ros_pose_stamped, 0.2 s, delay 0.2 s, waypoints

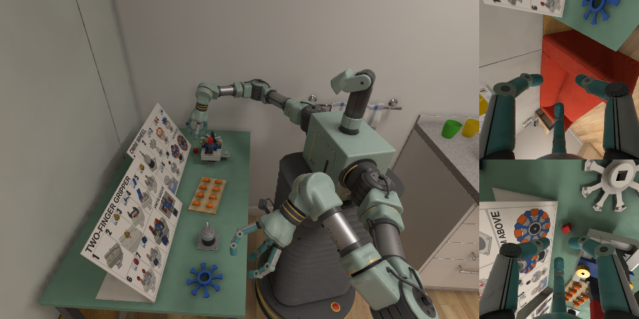R 525 -518 916, 26 4 -96, -79 59 -19, 35, tips 0 -26 147, 22 13 147, -22 12 146. L 458 342 1100, 68 20 -70, -55 -50 -67, 59, tips 0 38 146, 32 -19 147, -32 -19 147. Base. Camera 568 696 1711, -18 -76 -62, -98 21 3
right_pose: {position: {x: 0.5249, y: -0.5180, z: 0.9164}, orientation: {x: -0.452, y: 0.882, z: -0.044, w: 0.126}}
right_gripper: {position: 0.0350}
right_thumb: {thumb_x: 0.0000, thumb_y: -0.0257, thumb_z: 0.1465}
right_index: {index_x: 0.0221, index_y: 0.0126, index_z: 0.1467}
right_middle: {middle_x: -0.0221, middle_y: 0.0123, middle_z: 0.1463}
left_pose: {position: {x: 0.4578, y: 0.3417, z: 1.1002}, orientation: {x: -0.820, y: 0.423, z: -0.280, w: 0.264}}
left_gripper: {position: 0.0591}
left_thumb: {thumb_x: 0.0000, thumb_y: 0.0377, thumb_z: 0.1464}
left_index: {index_x: 0.0325, index_y: -0.0186, index_z: 0.1466}
left_middle: {middle_x: -0.0325, middle_y: -0.0187, middle_z: 0.1466}
base: {forward: 0.0000, left: 0.0000, turn_left: 0.000}

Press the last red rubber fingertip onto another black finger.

right_pose: {position: {x: 0.5299, y: -0.5157, z: 0.8802}, orientation: {x: -0.454, y: 0.890, z: 0.041, w: 0.031}}
right_thumb: {thumb_x: 0.0000, thumb_y: -0.0250, thumb_z: 0.1464}
right_index: {index_x: 0.0218, index_y: 0.0127, index_z: 0.1467}
right_middle: {middle_x: -0.0217, middle_y: 0.0128, middle_z: 0.1460}
left_pose: {position: {x: 0.4583, y: 0.3426, z: 1.0997}, orientation: {x: -0.821, y: 0.423, z: -0.280, w: 0.263}}
left_gripper: {position: 0.0595}
left_thumb: {thumb_x: 0.0000, thumb_y: 0.0374, thumb_z: 0.1464}
left_index: {index_x: 0.0328, index_y: -0.0187, index_z: 0.1467}
left_middle: {middle_x: -0.0328, middle_y: -0.0188, middle_z: 0.1467}
base: {forward: 0.0003, left: -0.0001, turn_left: -0.001}
